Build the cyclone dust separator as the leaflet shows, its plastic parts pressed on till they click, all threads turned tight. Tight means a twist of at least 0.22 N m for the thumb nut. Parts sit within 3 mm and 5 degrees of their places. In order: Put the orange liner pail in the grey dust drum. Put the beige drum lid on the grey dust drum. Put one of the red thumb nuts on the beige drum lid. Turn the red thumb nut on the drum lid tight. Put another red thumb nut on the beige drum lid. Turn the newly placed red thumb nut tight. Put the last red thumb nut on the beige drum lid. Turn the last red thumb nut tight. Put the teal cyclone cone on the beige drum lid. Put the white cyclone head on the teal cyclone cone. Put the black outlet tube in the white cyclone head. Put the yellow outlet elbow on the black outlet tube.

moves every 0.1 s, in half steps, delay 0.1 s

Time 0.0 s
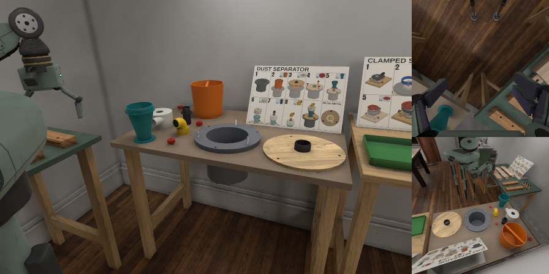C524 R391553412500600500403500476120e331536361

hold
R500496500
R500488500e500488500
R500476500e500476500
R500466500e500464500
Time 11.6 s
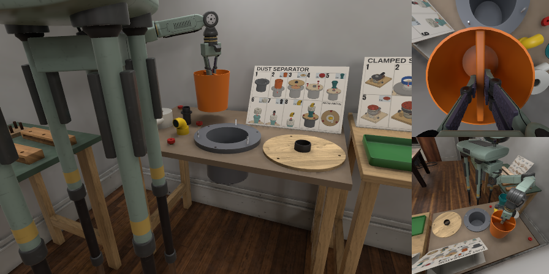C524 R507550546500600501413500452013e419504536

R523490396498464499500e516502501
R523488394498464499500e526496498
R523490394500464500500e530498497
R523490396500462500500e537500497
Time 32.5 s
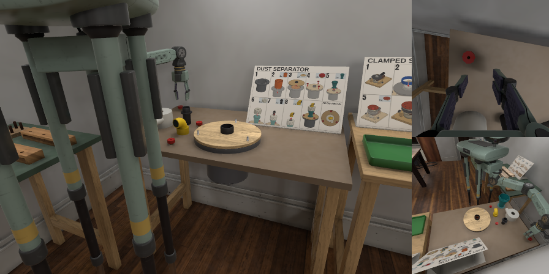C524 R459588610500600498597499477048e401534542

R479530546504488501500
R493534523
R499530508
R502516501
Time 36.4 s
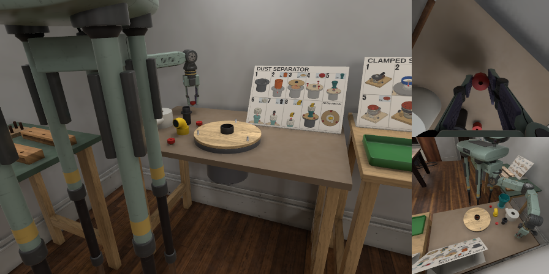C524 R482591586500600501596500527031e403534542

R570488413498476499500
R569488415498476499500
R569488415498476499500
R570488413498476499500
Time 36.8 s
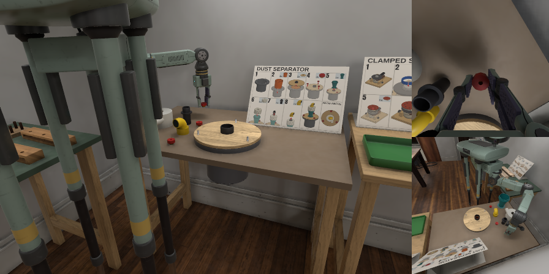C524 R497588567500600501590500544031e411532543

R570488413500476500500
R570488411500474500500
R569488415498474499500
R570488413498476499500
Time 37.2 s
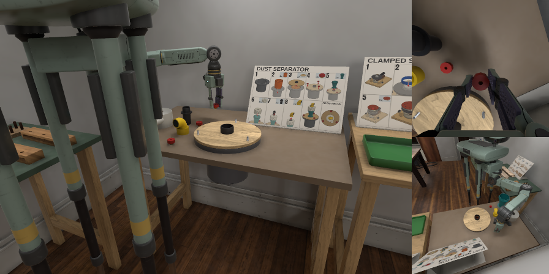C524 R512586547500600501579500561031e424528543

R570488413500476500500
R567490416500476500500e571494489
R558494428500480500500
R542514448499486497500
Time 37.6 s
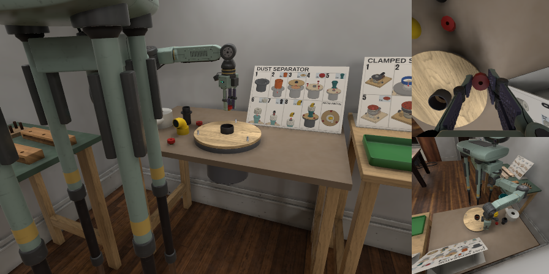C524 R527583529499600501567500574031e440526540

R521534473499492497500
R507534490
R501524498500500500500
R499514502
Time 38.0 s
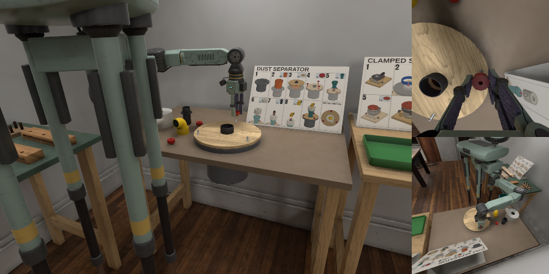C524 R531589523500600500563500577031e442529540

hold
R500500500
hold
hold
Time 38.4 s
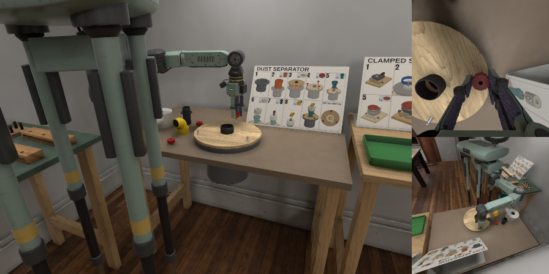C524 R531590523500600500563500577031e442529540

R499504502
R499508502
R499510502
R500510500
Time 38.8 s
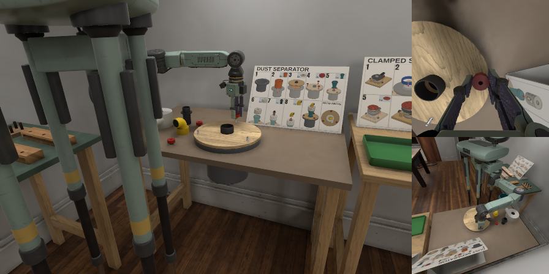C524 R531591523500600500563500577031e442530540

R500512500
R500512500
R500496500
hold
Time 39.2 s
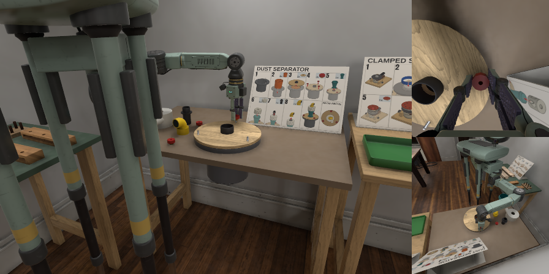C524 R531594524500600500563500577031e442530540

hold
hold
hold
hold
R500502500
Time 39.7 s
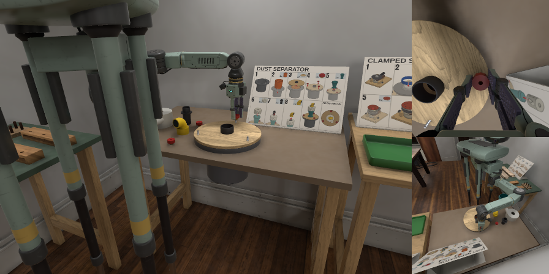C524 R531592523500600500563500577031e442530540

R502504501
R500506500
R500506500
R500508500
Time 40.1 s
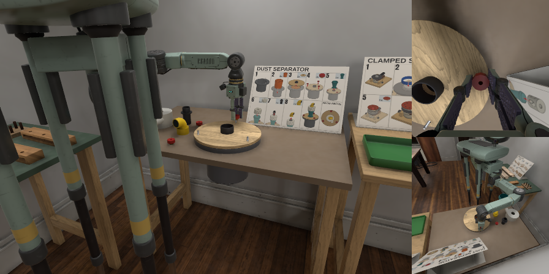C524 R531593524500600500563500577031e442530540

R500506500
R500506500
R500506500
R502508501
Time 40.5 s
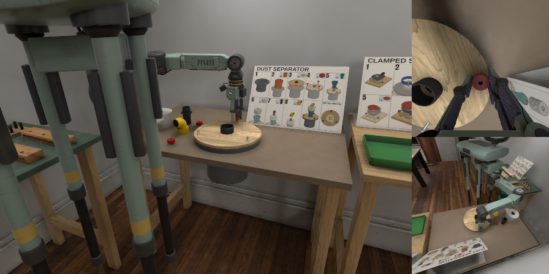C524 R531595524500600500563500577031e442531540

R502506501
R503506499
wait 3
R502508501
R500506500
hold
hold
R500508500
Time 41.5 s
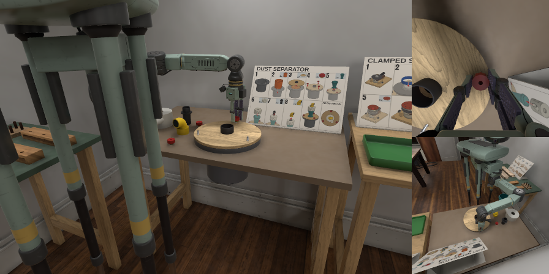C524 R531595524500600500563500577031e442531540

hold
R503506499
R501506498
R498506499
hold
R500508500
R499508502
R499506502
R501506503
hold
R504508501
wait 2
R503506499
R503506497
hold
